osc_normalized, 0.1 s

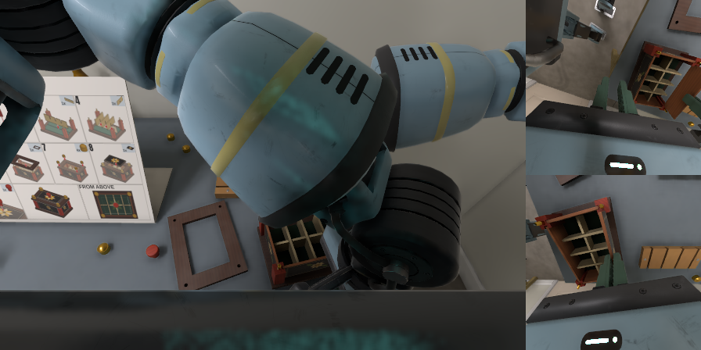R 390 -81 118, -1 -1 -100, 97 24 -1, 3. L 192 -109 159, 1 0 -100, 97 24 1, 17. Base. Head 0 50. Camera 93 0 541, 64 0 -77, 0 -100 0

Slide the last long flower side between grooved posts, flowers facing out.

[0.000, 0.000, -0.077, 0.000, 0.000, 0.000, 0.99, 0.000, 0.000, 0.000, 0.000, 0.000, 0.000, 0.68, 0.000, 0.000, 0.000, 0.000, 0.000]
